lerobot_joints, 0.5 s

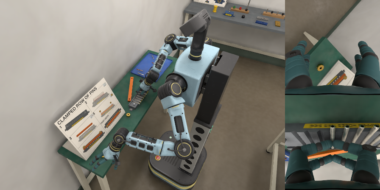R joints 73 22 -111 111 35 -75 11, 410 -21 31, 45 3 -89, -8 100 0, 0, tips 19 -7 110, 19 8 110, -19 6 109, -19 -6 109. L joints -52 29 48 124 26 -72 -136, 240 601 83, 23 50 -84, 50 68 54, 112, tips 19 66 131, 19 -66 131, -19 -66 131, -19 66 131. Torso joints 697. Base. Camera -191 911 1134, 37 -59 -72, -85 -53 1
{"right_j1.pos": 72.7, "right_j2.pos": 21.9, "right_j3.pos": -111.5, "right_j4.pos": 111.5, "right_j5.pos": 35.4, "right_j6.pos": -74.7, "right_j7.pos": 11.0, "right_grip.pos": 0, "right_thumb_x.pos": 18.6, "right_thumb_y.pos": -6.9, "right_thumb_z.pos": 109.7, "right_index_x.pos": 18.6, "right_index_y.pos": 7.8, "right_index_z.pos": 109.8, "right_middle_x.pos": -18.6, "right_middle_y.pos": 6.3, "right_middle_z.pos": 109.3, "right_ring_x.pos": -18.6, "right_ring_y.pos": -6.3, "right_ring_z.pos": 109.0, "left_j1.pos": -52.4, "left_j2.pos": 29.5, "left_j3.pos": 48.2, "left_j4.pos": 124.3, "left_j5.pos": 26.1, "left_j6.pos": -71.9, "left_j7.pos": -135.9, "left_grip.pos": 100, "left_thumb_x.pos": 18.6, "left_thumb_y.pos": 66.1, "left_thumb_z.pos": 131.1, "left_index_x.pos": 18.6, "left_index_y.pos": -66.0, "left_index_z.pos": 131.1, "left_middle_x.pos": -18.6, "left_middle_y.pos": -66.0, "left_middle_z.pos": 131.1, "left_ring_x.pos": -18.6, "left_ring_y.pos": 66.1, "left_ring_z.pos": 131.0, "t1.pos": 697.1, "forward.pos": 0.0, "left.pos": 0.0, "turn_left.pos": 0.0}

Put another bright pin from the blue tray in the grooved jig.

{"right_j1.pos": 72.8, "right_j2.pos": 22.0, "right_j3.pos": -111.4, "right_j4.pos": 111.5, "right_j5.pos": 35.5, "right_j6.pos": -74.7, "right_j7.pos": 10.9, "right_grip.pos": 7, "right_thumb_x.pos": 18.6, "right_thumb_y.pos": -12.8, "right_thumb_z.pos": 109.7, "right_index_x.pos": 18.6, "right_index_y.pos": 12.4, "right_index_z.pos": 109.7, "right_middle_x.pos": -18.6, "right_middle_y.pos": 12.3, "right_middle_z.pos": 109.4, "right_ring_x.pos": -18.6, "right_ring_y.pos": -11.3, "right_ring_z.pos": 109.0, "left_j1.pos": -52.5, "left_j2.pos": 29.4, "left_j3.pos": 48.3, "left_j4.pos": 124.4, "left_j5.pos": 26.2, "left_j6.pos": -71.9, "left_j7.pos": -135.9, "left_grip.pos": 100, "left_thumb_x.pos": 18.6, "left_thumb_y.pos": 66.1, "left_thumb_z.pos": 131.0, "left_index_x.pos": 18.6, "left_index_y.pos": -66.2, "left_index_z.pos": 131.0, "left_middle_x.pos": -18.6, "left_middle_y.pos": -66.2, "left_middle_z.pos": 131.0, "left_ring_x.pos": -18.6, "left_ring_y.pos": 66.2, "left_ring_z.pos": 131.0, "t1.pos": 697.1, "forward.pos": 0.1, "left.pos": -0.1, "turn_left.pos": 0.0}
